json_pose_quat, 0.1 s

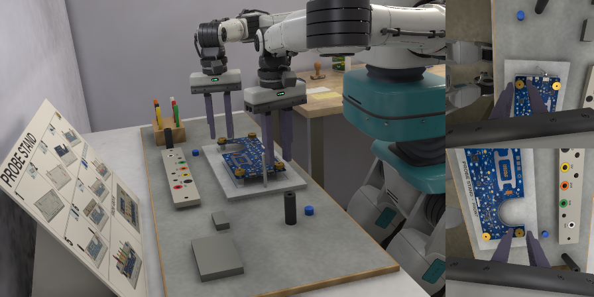R 459 -122 72, 0 0 -100, 99 -15 0, 32. L 352 95 72, 0 0 -100, 96 28 0, 32. Base. Camera 550 1031 461, -7 -93 -35, -99 11 -9
{"right": {"position": [0.459, -0.122, 0.072], "rotation": [0.002, -0.759, -0.651, 0.000], "gripper": 0.032}, "left": {"position": [0.352, 0.095, 0.072], "rotation": [0.001, -0.598, -0.801, -0.002], "gripper": 0.032}, "base": [0.000, 0.000, 0.000]}

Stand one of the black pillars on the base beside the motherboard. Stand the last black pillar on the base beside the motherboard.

{"right": {"position": [0.479, -0.135, 0.097], "rotation": [0.002, -0.730, -0.684, 0.000], "gripper": 0.040}, "left": {"position": [0.352, 0.102, 0.109], "rotation": [0.001, -0.580, -0.814, -0.002]}}
